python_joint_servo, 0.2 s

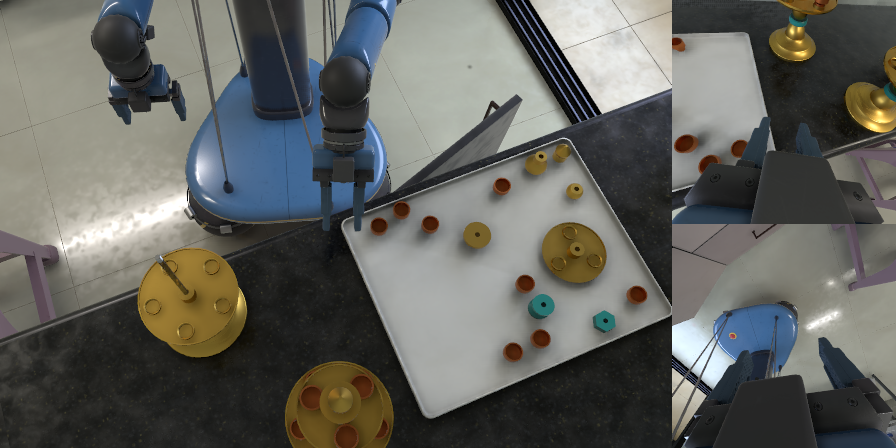R joints 2 -30 140 0 -109 -2, 240 -220 -1, 0 0 -100, 0 -100 0, 94. L joints -17 -7 126 -9 -71 11, 525 115 94, 75 -7 -66, -9 -100 1, 39. Torso joints 639. Base. Camera 910 74 1062, -37 3 -93, 8 100 0
right.servo_j([0.027, -0.531, 2.442, 0.000, -1.911, -0.027])
right.gripper.move(0.094)
left.servo_j([-0.297, -0.117, 2.195, -0.160, -1.237, 0.196])
left.gripper.move(0.039)
torso.move(0.639)
base.move(0.000, 0.000, 0.000)

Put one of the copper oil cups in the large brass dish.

left.servo_j([-0.170, -0.194, 2.192, -0.062, -1.128, 0.072])
